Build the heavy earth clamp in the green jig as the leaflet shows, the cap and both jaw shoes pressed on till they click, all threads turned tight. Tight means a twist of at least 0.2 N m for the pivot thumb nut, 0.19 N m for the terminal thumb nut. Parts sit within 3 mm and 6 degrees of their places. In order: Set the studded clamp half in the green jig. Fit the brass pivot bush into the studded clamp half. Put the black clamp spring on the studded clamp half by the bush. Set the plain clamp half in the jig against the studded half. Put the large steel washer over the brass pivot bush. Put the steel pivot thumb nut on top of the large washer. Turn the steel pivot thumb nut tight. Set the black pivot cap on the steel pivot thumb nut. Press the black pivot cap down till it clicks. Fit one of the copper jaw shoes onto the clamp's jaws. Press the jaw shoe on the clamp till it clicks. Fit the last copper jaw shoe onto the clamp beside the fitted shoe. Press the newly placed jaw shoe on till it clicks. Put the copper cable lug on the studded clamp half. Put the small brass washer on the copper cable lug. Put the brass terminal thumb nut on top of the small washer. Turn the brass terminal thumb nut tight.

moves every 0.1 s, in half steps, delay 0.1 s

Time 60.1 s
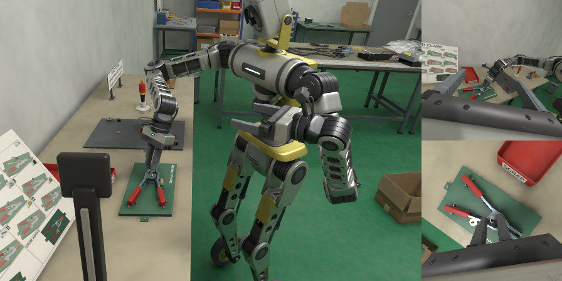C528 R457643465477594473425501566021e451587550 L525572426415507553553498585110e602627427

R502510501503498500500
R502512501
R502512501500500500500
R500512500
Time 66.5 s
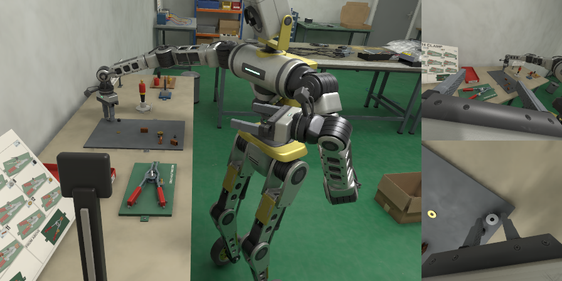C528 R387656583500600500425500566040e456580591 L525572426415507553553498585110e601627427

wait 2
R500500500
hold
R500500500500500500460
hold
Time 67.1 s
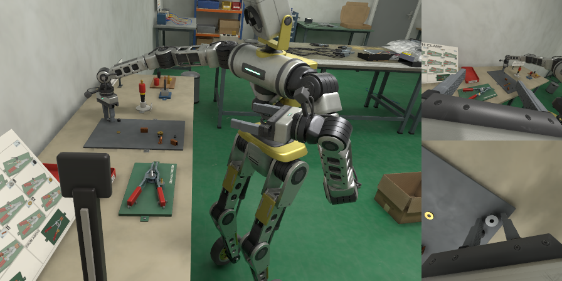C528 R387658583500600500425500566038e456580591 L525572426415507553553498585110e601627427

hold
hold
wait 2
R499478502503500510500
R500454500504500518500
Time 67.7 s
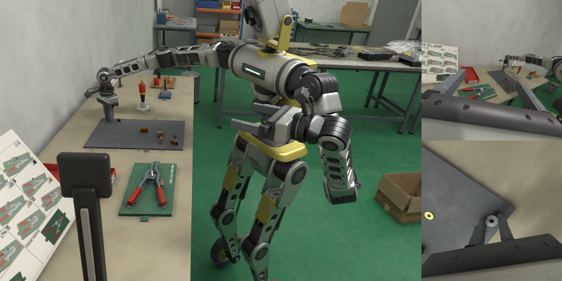C528 R387656583497600501425497566026e457579593 L525572426415507553553498585110e601627427

R507436490505494526500
R513432480506484529500
R526446459508466526500
R539468435510448520500
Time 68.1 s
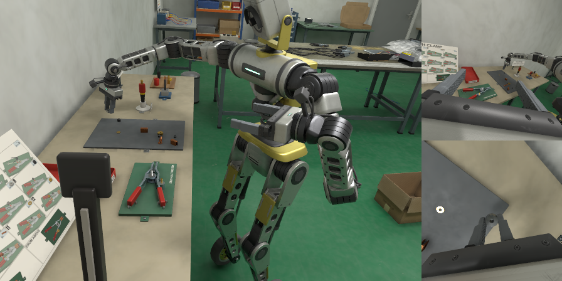C528 R389643580478598504421480559026e463573605 L525572426415507553553498585110e601627427

R552486414514432515500
R559496402519422512500
R562502399521418508500
R561502396521418506500
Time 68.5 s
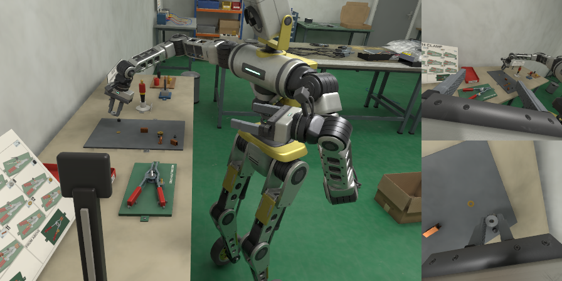C528 R401640561466594500406466508026e468571611 L525572426415507553553498585110e601627427

R561502396520418503500
R563502397522418501500e473500470
R562502399520418500500
R560500397519420502500
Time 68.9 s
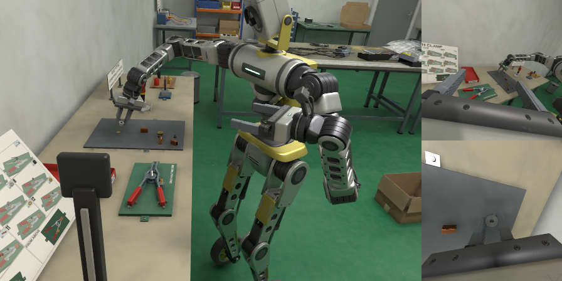C528 R414641538465593494422467446026e464572606 L525572426415507553553498585110e601627427

R562500399519420502500
R560500397519418502500
R559500399519418502500
R559500399520418500500e463496417
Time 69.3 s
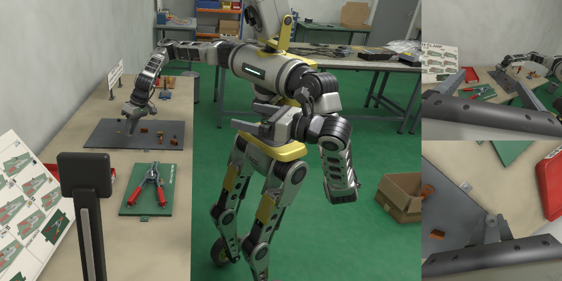C528 R429641513470595486477479405026e455574591 L525572426415507553553498585110e601627427

R559500399522418497500e465496401
R559500399525418494500e470498390
R560500400524418491500e478496386
R558500401522418491500
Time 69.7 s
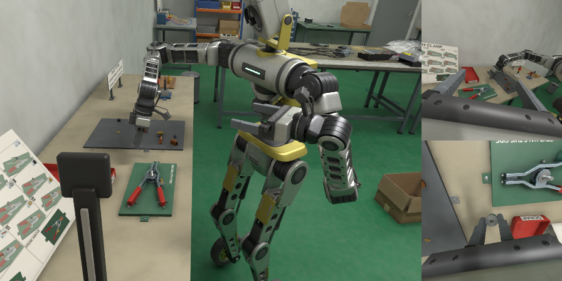C528 R443641491483598489538497407026e448572568 L525572426415507553553498585110e602627427

R557500405517422490500
R553500413516426489500
R543500427513438490500
R535502441510450490500
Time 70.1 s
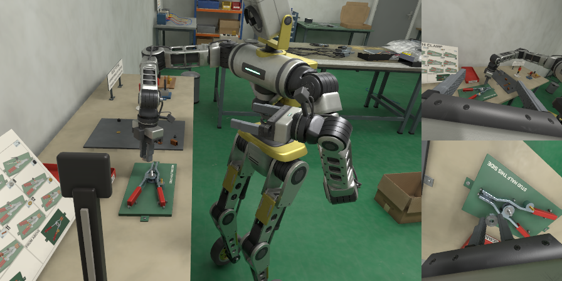C528 R454641472494600496580502440026e449573545 L525572426415507553553498585110e602627427

R523508460506466492500
R512510477505480494500
R507508490504490495500
hold
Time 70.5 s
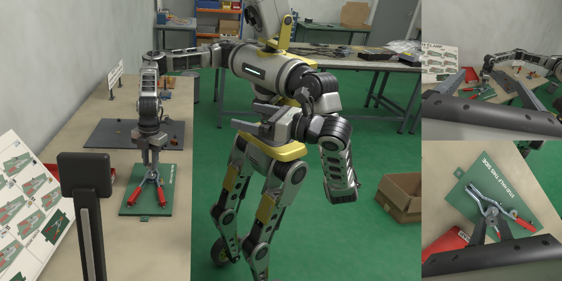C528 R458643466500600500590500456026e452574537 L525572426415507553553498585110e601627427

hold
hold
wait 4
R502504501
R502508501502500501500
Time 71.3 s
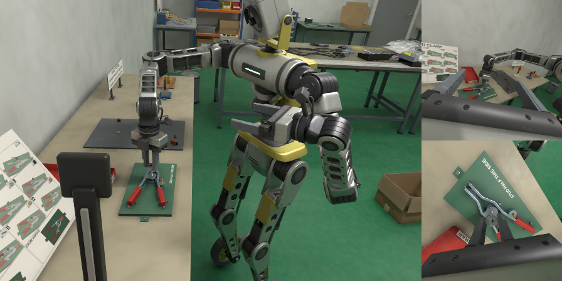C528 R458643466500600500590500456026e452575537 L525572426415507553553498585110e601627427

R502512501
R500512500
R500512500
R500512500
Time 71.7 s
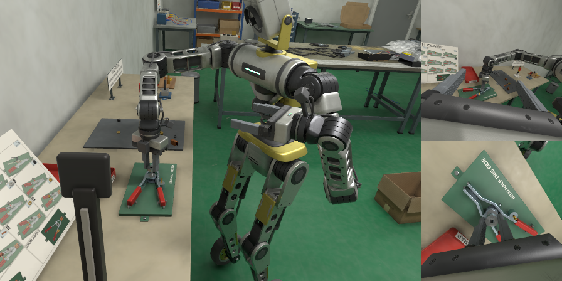C528 R458646466500600501590500456026e452575536 L525572426415507553553498585110e601627427

R500512500
R500510500
R500510500
R500512500
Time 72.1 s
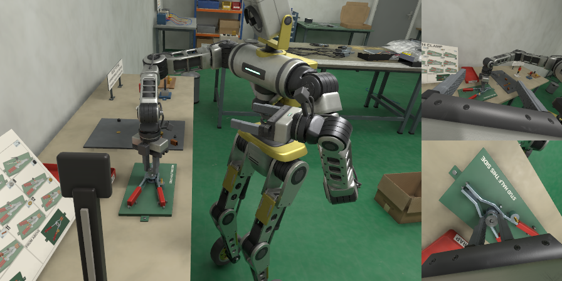C528 R458648466500600501590500456026e452577536 L525572426415507553553498585110e601627427

R500510500
hold
hold
R500504500500548500500
R500504500500596500500
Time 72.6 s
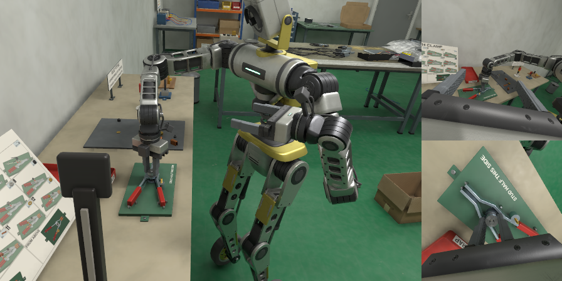C528 R458649466500600500590500456026e452577536 L525572426415507553553498585110e601627427

R500504500500614500500
R500504500499616502500
R500504500499616502500
R500504500500616500500
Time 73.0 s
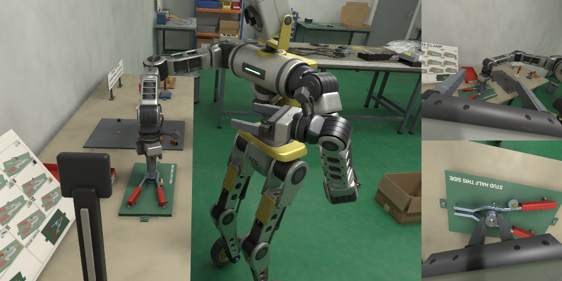C528 R458649466500600500533500406026e453579536 L525572426415507553553498585110e602627427

R500504500500616500500
R500504500500616500500
R500504500500616500500
R500504500500616500500
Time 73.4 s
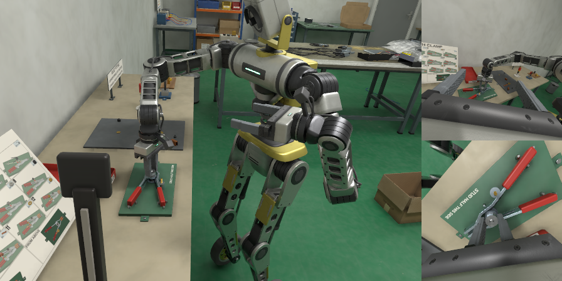C528 R458649466500600500441500419026e453581537 L525572426415507553553498585110e601627427

R500504500500616500500
R500504500502616501500e501502498
R500504500502616501500
R500504500499616502500
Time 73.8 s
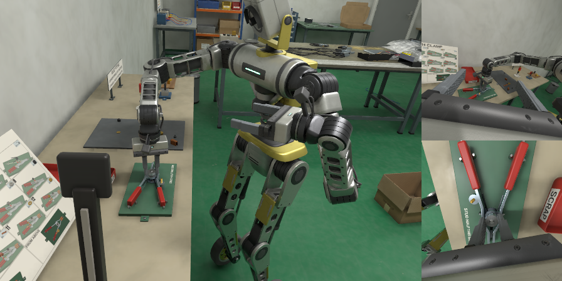C528 R458649466500600500400500493026e453582537 L525572426415507553553498585110e601627427

R500504500499616502500
R500504500502616501500
R500504500502616501500
R500504500502616501500
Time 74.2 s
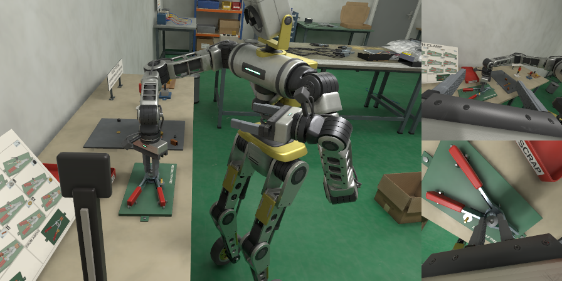C528 R458649466500600500422500563026e453583537 L525572426415507553553498585110e601627427

R500504500500616500500
R500504500500616500500
R502504501502616501500
R500504500502616501500
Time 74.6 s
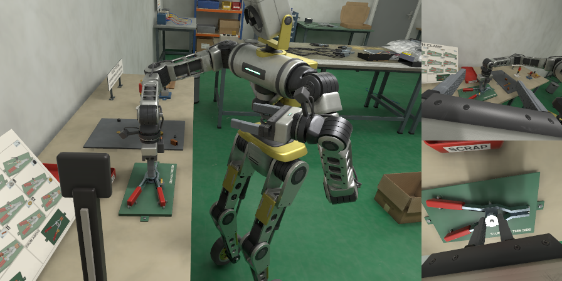C528 R458649466500600500498500600026e454586538 L525572426415507553553498585110e601627427

R500504500500616500500
R500504500500608500500
R500504500500568500500
hold
